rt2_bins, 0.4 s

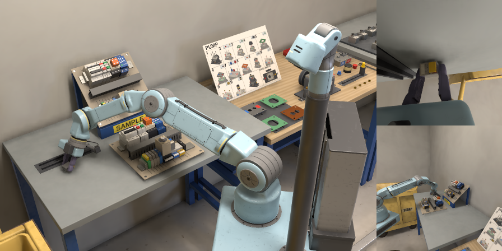R 768 -119 18, 27 46 -85, -86 51 0, 27. Base. Camera 60 1122 1089, 16 -82 -55, -98 -18 -3

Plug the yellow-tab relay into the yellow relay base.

0 109 119 175 141 144 93 250 128 128 128
